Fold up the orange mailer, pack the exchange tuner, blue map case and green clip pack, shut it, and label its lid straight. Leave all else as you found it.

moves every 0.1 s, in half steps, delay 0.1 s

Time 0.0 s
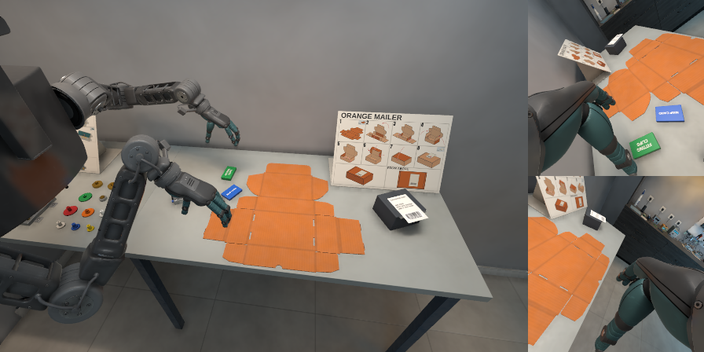C541 R457630367501600500599500484096t515488623i521606624m504606625r487607622e389645323 L452645472499600500401499517096t515512623i521394624m504394625r487393622e346613509

hold
R500494500 L500494500
R500480500e501482501 L500480500e500482500
R500462500e500464500 L500464500e500464500
R501454501e500454500 L500454500e500454500
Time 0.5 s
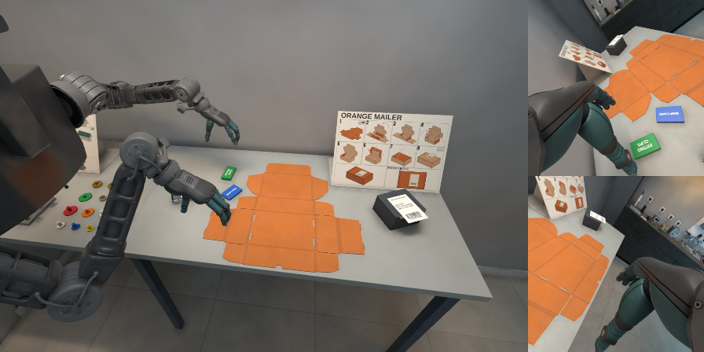C541 R457625367501600500599499484096t515488623i521606624m504606625r487607622e389641323 L452640471499600500401499517096t515512623i521394624m504394625r487393622e346610509

R500458500e500456500 L500456500e500456500
R500466500e496462498 L500466500e499458499
R500482500e496478498 L500482500e499474499
R500496500
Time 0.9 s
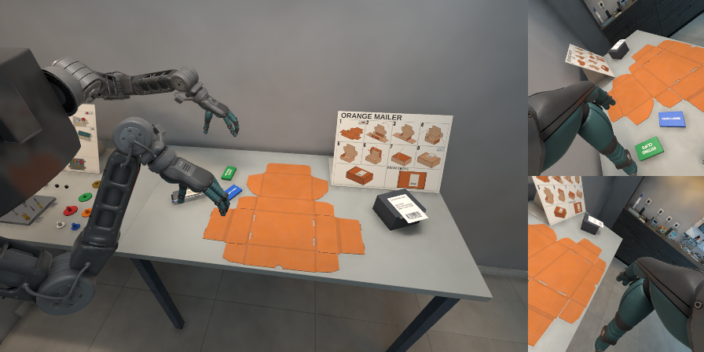C541 R457618367501600500599499484096t515488623i521606624m504606625r487607622e389634323 L452633471499600500401499517096t515512623i521394624m504394625r487393622e346601509

hold
hold
hold
hold
B505500501
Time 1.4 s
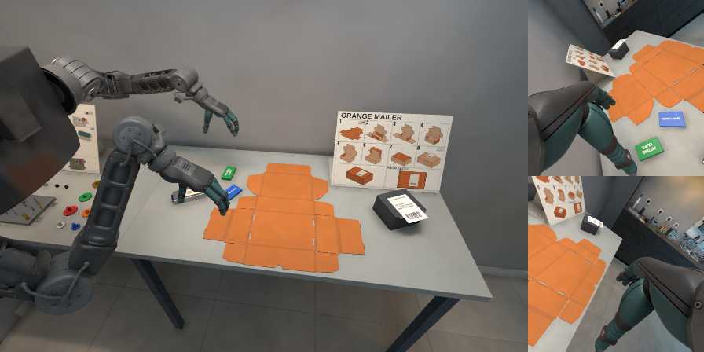C541 R457618367501600500599499484096t515488623i521606624m504606625r487607622e389634323 L452633472499600500401499517096t515512623i521394624m504394625r487393622e346602509

B516500504
B530501507
B543501511
B553500513
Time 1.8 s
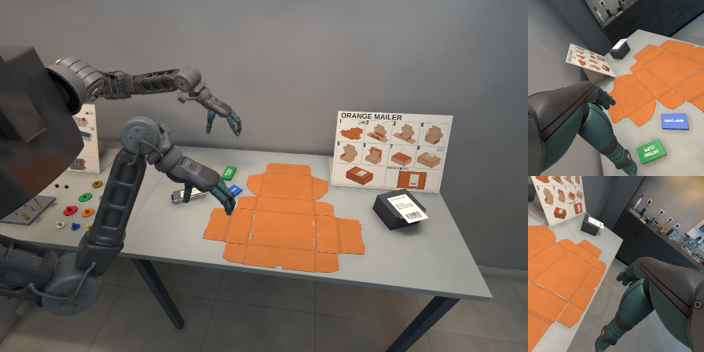C541 R463619367500600500599500485096t515488623i521606624m504606625r487607622e396634323 L456634472499600500401499516096t515512623i521394624m504394625r487393622e351602508

B560500515
B564500515
B564499516
B561498515
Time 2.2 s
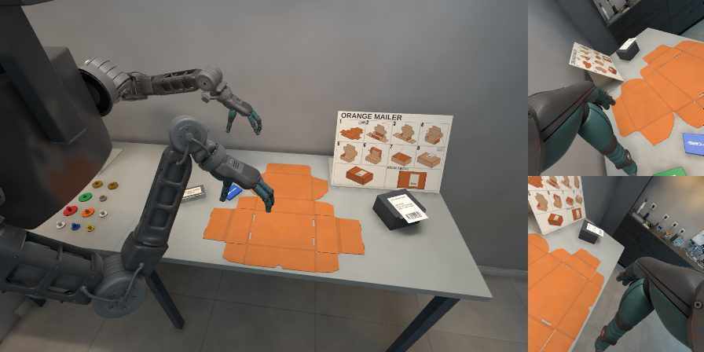C541 R491618369501600500599499489096t515488623i521606624m504606625r487607622e429634321 L480633473499600500401499511096t515512623i521394624m504394625r487393622e375602504

B556498514
B547498512
B536497509
B523498505
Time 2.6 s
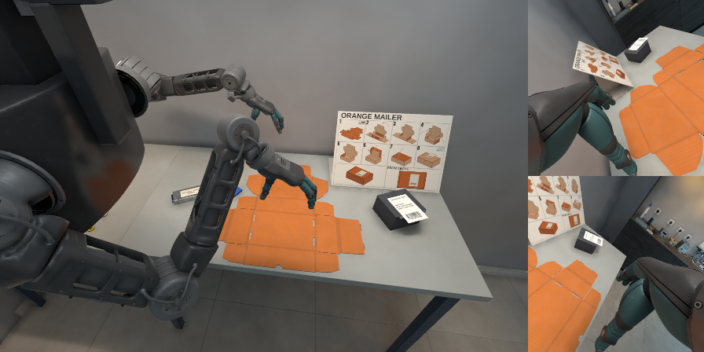C541 R514618370501600500600499493096t515488623i521606624m504606625r487607622e451634320 L499633474499600500400499507096t515512623i521394624m504394625r487393622e390602501

hold
hold
hold
hold
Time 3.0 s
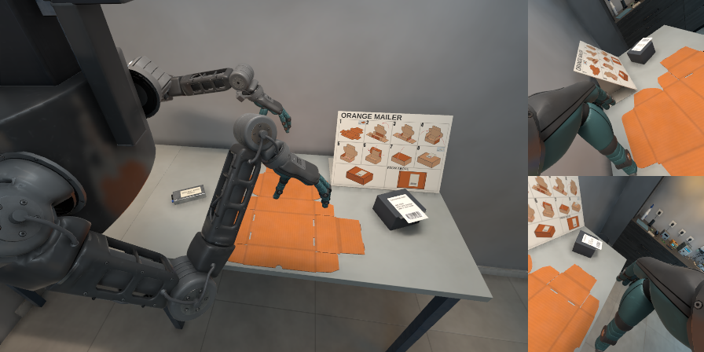C541 R517618370500600500600500494096t515488623i521606624m504606625r487607622e454634319 L501633474499600500400499507096t515512623i521394624m504394625r487393622e392602500

hold
hold
hold
R528536501500490494500t500505501i500495501m500494500r500494500e507502455 L479526468499512496500t500495501i500505501m500506500r500506500
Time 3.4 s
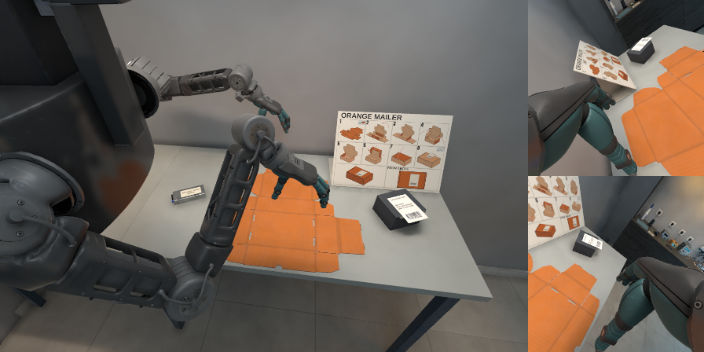C541 R517618370501600500600499494096t515488623i521606624m504606625r487607622e454634319 L501633474499600500400499507096t515512623i521394624m504394625r487393622e392602500

R558570501502482490500t500512501i500488501m500488500r500488500e518500410 L456552437496526490500t500489501i500512501m500512500r500512500e440538452
R568588494503478489500i500486501m500488500r500488500e523490392 L444566419495532488500t500487501i500514501m500512500r500512500e425550433
R568588497505478487500t500513500i500489500m500488500r500488500e524480396 L445564420493530487500t500487500i500512500m500512500r500512500e428548425
R571588503505478487500t500512500i500489500m500488500r500488500e523472410 L448562426495530488500t500488500i500511500m500512500r500512500e429534426
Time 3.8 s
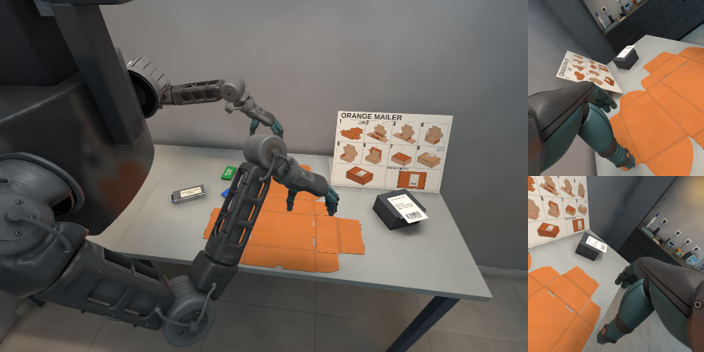C541 R526630370506600501600494504082t515498624i521594626m504596625r488596622e457633305 L494642463504600497402505521082t515502624i521406626m504404625r488404622e382608492

R571590500505478487500t500513500i500489500m500488500r500488500e512482437 L446564424495532488500t500488500i500511500m500512500r500512500e434526425
R571588497505478487500t500513500i500489500m500488500r500488500 L446564421495532488500t500487500i500511500m500512500r500512500e439514431
R569590501503476486500t500511500i500489500m500488500r500488500 L446564424495530488500t500489500i500512500m500512500r500512500e445506434
R571588503503476486500t500510500i500490500m500489500r500489500 L448562426495530488500t500490500i500507500m500511500r500511500e453498443
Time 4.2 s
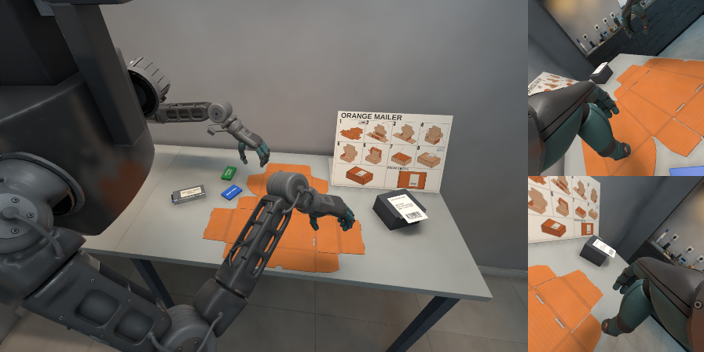C541 R542648370514599505597485520053t515513624i521580626m504581625r488581622e459629292 L483655447512599491411515542052t515487624i521420626m504419625r488419622e368614477

R571588500503476486500t500503500i500494500m500495500r500495500 L449564424495532488500t500497500i500506500m500505500r500505500e464488467
R571588500503478486500t500502500i500496500m500496500r500497500 L448564423495532488500t500498500i500504500m500504500r500503500
R565582500503480489500t500499500i500499500m500499500 L450560432495530488500t500501500i500502500m500501500
R541552500503486492500t501508499i500494499m500497499 L468536459498518491500t500491498i500506499m500504499
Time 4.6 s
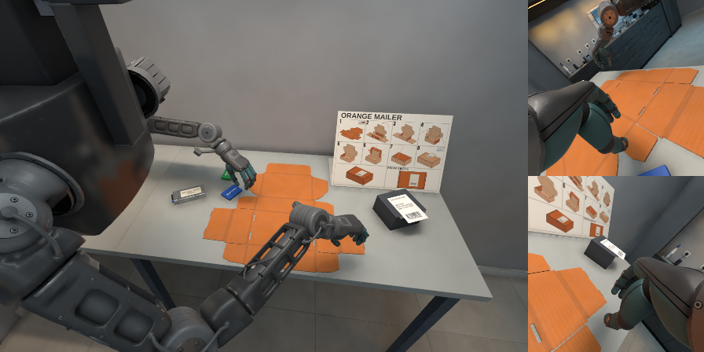C541 R558668370523597510590475537035t515521624i521570626m504571625r488571622e461628293 L470670428519597483426525562035t515479624i521430626m504429625r488428622e359610470

Rt500503500i500499500m500499500 L489514485t500497500i500501500m500501500r500501500
R503502500t500509498i500495499m500497499 Lt500492499i500505499m500503500
Rt499499500i500503500m500501500 Lt500502500i500497500m500499500
Lt500502500m500499500
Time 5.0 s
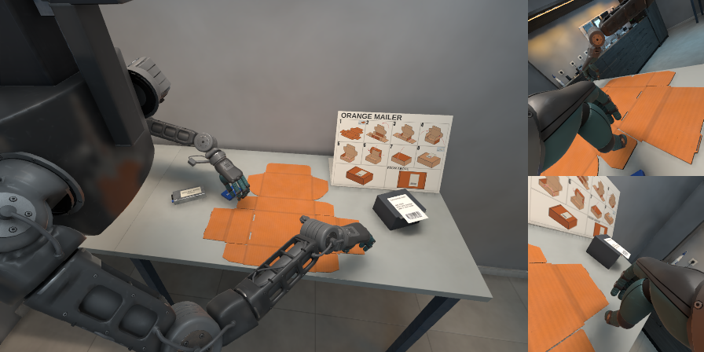C541 R562673370525596512587472541028t515526624i521567625m504569625r488571622e462628293 L468673425521596481430528566027t515474624i521433625m504431625r488430622e359609471

Rt500496501
R499514501 L500512500i500499500
R499536501 L500536500500502500500
R499548501 L500548500
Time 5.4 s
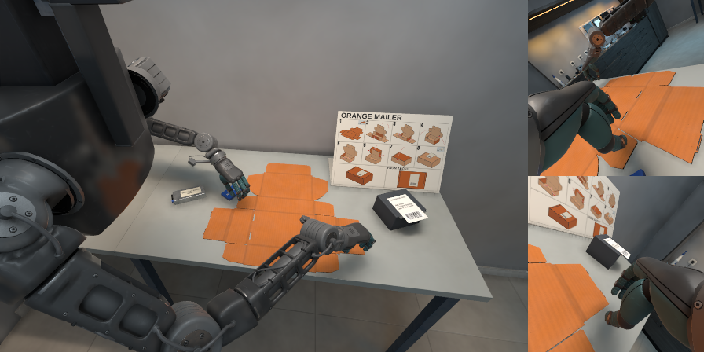C541 R562674371525596512587472540031t515524624i521570625m504570625r488571622e462628294 L468674425520596481430528566030t515476624i521430625m504430625r488430622e359610471

R499544501 L500544500
R499536501 L501534499
R499532501 L501530499
R499522501 L501522499
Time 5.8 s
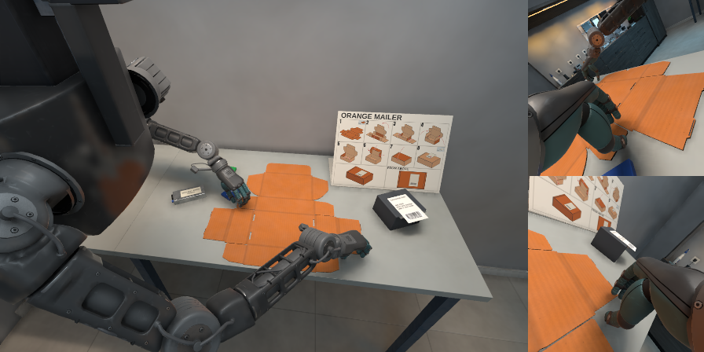C541 R562683371525596512587472541031t515524624i521570625m504570625r488571622e460629297 L468683425520596481430528566030t515476624i521430625m504430625r488430622e362612472

R499518499 Lt500502501
hold
Rt501496501 Lt498505502
Lt498506502
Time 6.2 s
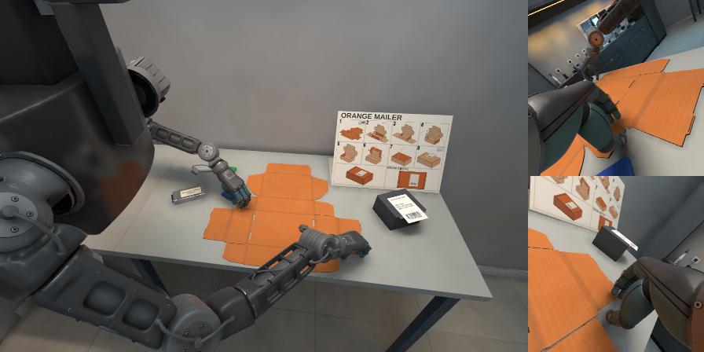C541 R562684371525596512587472541029t514527623i521570625m504570625r488571622e460629297 L468684425520596481430527566027t516473623i521430625m504430625r488430622e362613472

R493514501t501495502 L502510493500502500500t498507502
R485508511499498499500t501494502 L509506483500504500500
R479506506 L511506479499504499500t497507502
R475506485500500500500t504492502 L505508482499504499500t498505501e507514493
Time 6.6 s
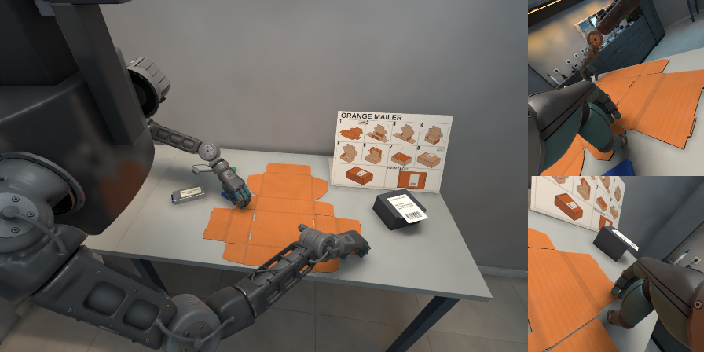C541 R561683372525596512587472541028t513528624i521570625m504570625r488571622e460630298 L469684424519596482431526567031t516476624i521430625m504430625r488430622e363614472

R473508462500504500500 L498510486499504499500e503508494
R472508455t502492501 L495510486
R469508452499504501500t500491501 L495510486497504500500t501501500
R467508446499506501500t499490501e472508452 L495512486t502500500
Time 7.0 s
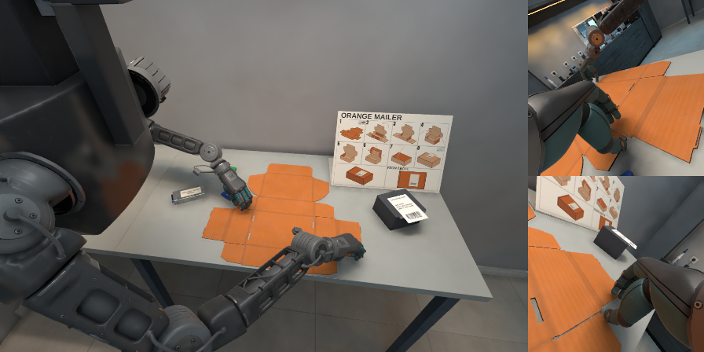C541 R557683368526596512587472540029t517527624i521570625m504570625r488571622e456632292 L470683422519596481433527569034t512480625i521430625m504430625r488430622e364616471

R465508442499506501500t498490501 L496512484497504500500t505498500
R461510438499506501500t497490501 L498512483t506497501
R460510436499506501500t496491501 L501510483t507497501
R459510435499506501500 L501510483497502500500t507496501
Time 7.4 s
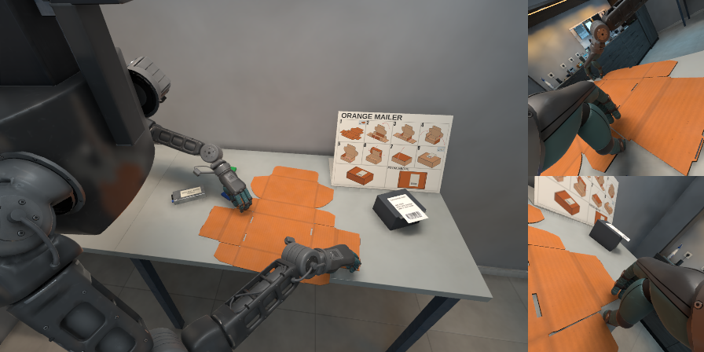C541 R549683356526596511589472536031t518525624i521570625m504570625r488571622e447634280 L470683420518596481434526571034t512479625i521430625m504430625r488430622e365617471

R457510433499506501500t496491501 L502510482
R456506437500506500500 L505510485497502500500t506497500
R460500442500508500500 L509510486
R461500443500508500500t501500500 L513510488499502499500
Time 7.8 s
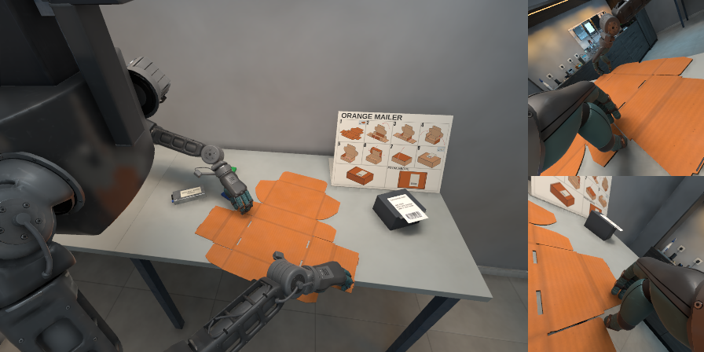C541 R542684345526596509590473533038t513517625i521570625m504570625r488571622e440634272 L471683417518596480435527571031t515476625i521430625m504430625r488430622e366618470

R458500443500506500500t501502500 L518508487
R458500443500506500500t501503499 L522508488
R457500445500508500500t502504499 L526508490499498499500t499500500
R457500447500508500500 L531508493t497501500
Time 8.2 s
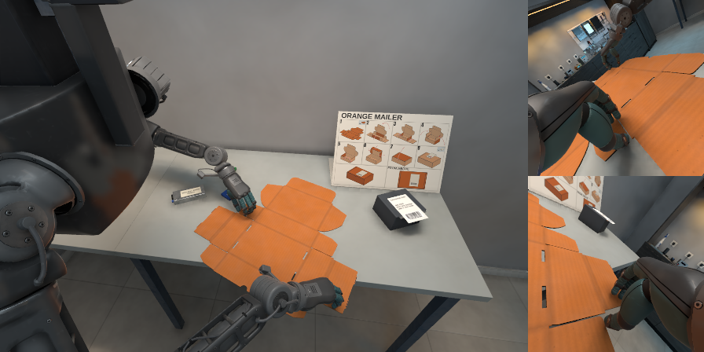C541 R532684332527596508592472528035t514520625i521570625m504570625r488571622e427633261 L474684415518596480436527572030t520475625i521430625m504430625r488430622e370623469

R454500450500506500500t502502500e455480460 L537506493499496499500
R454500453500506500500t502502500e455478460 L545506496499496499500t495502500
R451500456500506500500 L555506498499494499500t494502500
R448500461500506500500 L562506502500492500500t494502500
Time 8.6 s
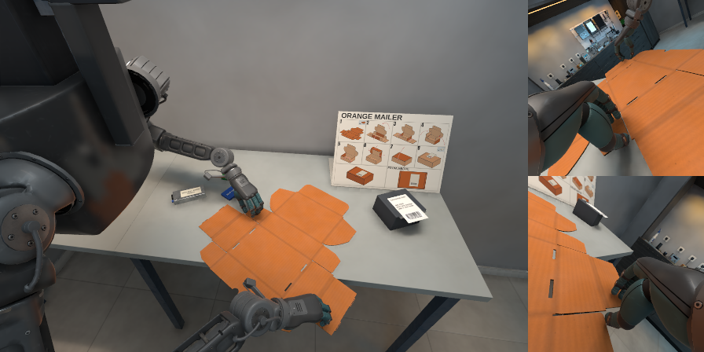C541 R522684322527596507593472523032t515523624i521570625m504570625r488571622e416629253 L483684414519596480434527570029t519475624i521430625m504430625r488430622e377629467

R446500471 L565506505500492500500t494503500e546538479
R448500480 L568506508499492499500e549536479
R451502491 L570504511500492497500t496504501
R449502501499498501500t499500500 L570504514501492499500
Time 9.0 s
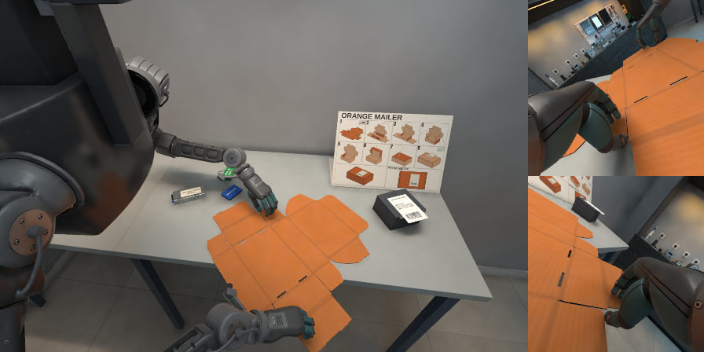C541 R510684316527596506594472521031t516524624i521570625m504570625r488571622e407625249 L496684415520596480430528566029t515475624i521430625m504430625r488430622e387636464

R446500512499494501500 L569506515500492500500t497504501
R444500519500492500500 L566506518500490500500t497504501
R442502526500490500500 L560506518500492500500
R441502533500488500500 L555506518501492499500
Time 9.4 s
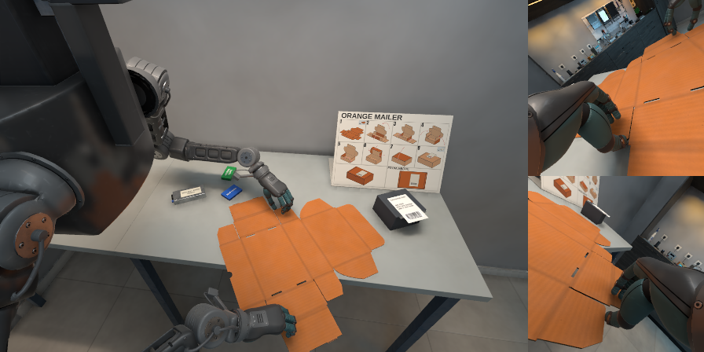C541 R499684319527596507593472525031t515524624i521570625m504570625r488571622e400623247 L510684418520596482426527562031t515476624i521430625m504430625r488430622e398640462

R442500537500486500500 L549506517500494497500
R442500537500486500500e485492495 L542506516499494499500e533510489
R443502539501484501500 L535508514
R443502542501484501500t501499500 L531508510500496500500
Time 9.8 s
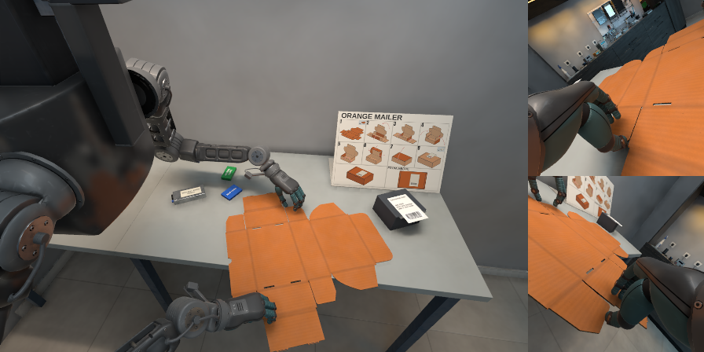C541 R487684328526596509590472534031t514524624i521570625m504570625r488571622e396621246 L520684421521596483424528559031t514476625i521430625m504430625r488430622e406642461

R446502542500484500500 L524508508t498503500
R447500540500484500500 L517508506
R453500535500486500500 L513508505501498499500
R459500530501488501500 L511506503
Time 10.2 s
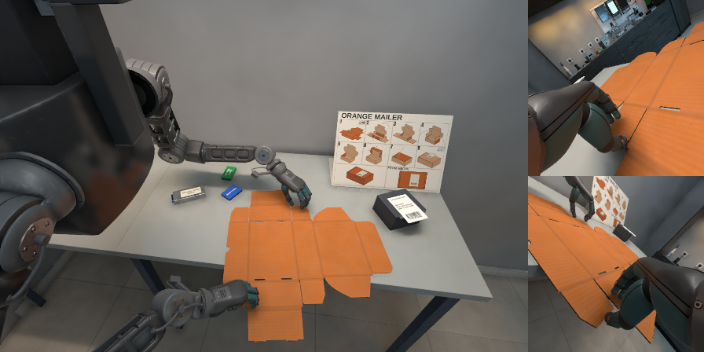C541 R476684336525596512585472544032t515523624i521570625m504570625r488571622e392621247 L525684422521596483423527558031t515477624i521430625m504430625r488430622e409643460

R467492520501490501500 L511498506500498500500
R474478502t501501501 L515484510499498499500
R482456489 L518458513499496499500
R485432487 L517430512t501498500
